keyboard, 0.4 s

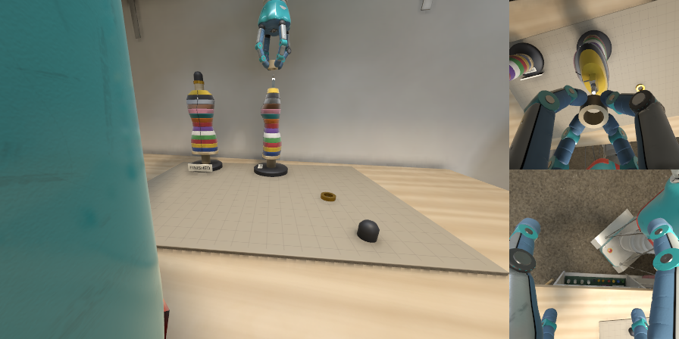R 318 -179 -143, -12 94 -33, -63 19 75, 126, tips 0 -73 123, 72 0 123, 0 72 123, -72 0 123. L 50 -128 530, 0 100 0, 91 0 42, 24, tips 0 18 123, 19 0 123, 0 -19 123, -19 0 123. Base. Head 56 18. Camera 189, 0 31 95, 100 0 0

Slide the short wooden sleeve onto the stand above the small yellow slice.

L> d3 f6 w8 x15
